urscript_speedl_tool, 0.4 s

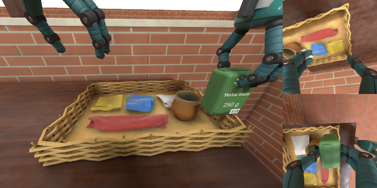R 210 64 205, 0 100 1, 8 1 -100, 45, tips 0 -31 145, 12 31 146, -12 31 146. L -129 8 218, 6 94 34, -97 -3 26, 90, tips 0 54 145, 12 -53 147, -12 -53 147. Base. Head 0 29. Camera 262, 0 48 88, 100 0 0

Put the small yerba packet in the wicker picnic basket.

speedl(in_tool([-0.001, 0.001, 0.019, 0.00, 0.00, 0.00]), a=5) # right
rq_move(195) # right
set_thumb([0.000, 0.000, 0.000]) # right
set_index([0.000, 0.000, 0.000]) # right
set_middle([0.000, 0.000, 0.000]) # right
speedl(in_tool([0.000, 0.000, 0.000, 0.00, 0.00, 0.00]), a=5) # left
rq_move(73) # left
set_thumb([0.000, 0.000, 0.000]) # left
set_index([0.000, 0.000, 0.000]) # left
set_middle([0.000, 0.000, 0.000]) # left
set_base([0.000, 0.000, 0.000])
set_head([0.00, 0.00])
